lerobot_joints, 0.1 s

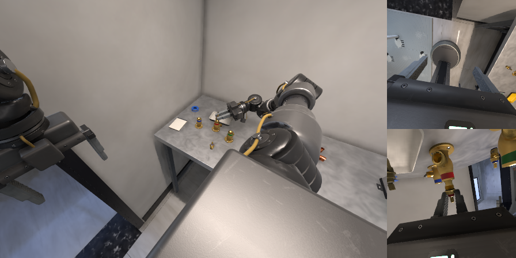R joints 42 90 -109 65 69 62 -75, 366 -625 96, 61 73 -31, -76 65 0, 18. L joints 143 -2 -109 107 -51 44 -154, 386 -22 316, 0 0 -100, 0 -100 0, 110. Torso joints 730. Camera 101 -65 580, 45 -57 -69, -79 -62 0
{"right_j1.pos": 42.4, "right_j2.pos": 89.8, "right_j3.pos": -109.1, "right_j4.pos": 65.0, "right_j5.pos": 68.8, "right_j6.pos": 61.6, "right_j7.pos": -75.4, "right_grip.pos": 16, "left_j1.pos": 143.2, "left_j2.pos": -1.8, "left_j3.pos": -109.1, "left_j4.pos": 107.2, "left_j5.pos": -51.3, "left_j6.pos": 44.4, "left_j7.pos": -154.4, "left_grip.pos": 100, "t1.pos": 730.4}

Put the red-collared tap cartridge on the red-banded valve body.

{"right_j1.pos": 40.6, "right_j2.pos": 88.0, "right_j3.pos": -109.4, "right_j4.pos": 62.1, "right_j5.pos": 73.2, "right_j6.pos": 60.6, "right_j7.pos": -72.2, "right_grip.pos": 0, "left_j1.pos": 143.2, "left_j2.pos": -1.9, "left_j3.pos": -109.1, "left_j4.pos": 107.1, "left_j5.pos": -51.3, "left_j6.pos": 44.4, "left_j7.pos": -154.4, "left_grip.pos": 100, "t1.pos": 730.4}
